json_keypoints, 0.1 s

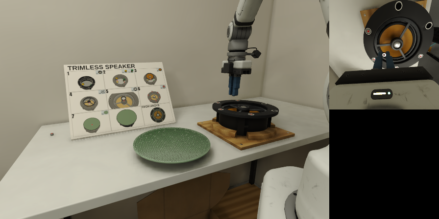R 308 -493 146, 0 1 -100, -78 62 0, 10. Camera 174 239 276, 51 -82 -27, -85 -52 -2
{"arm": {"points": [307.4, -494.0, 265.7, 319.8, -502.5, 145.7, 296.2, -483.8, 145.8]}}

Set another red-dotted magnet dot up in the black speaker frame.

{"arm": {"points": [258.0, -523.1, 267.6, 265.9, -528.9, 147.5, 250.1, -516.4, 147.6]}}
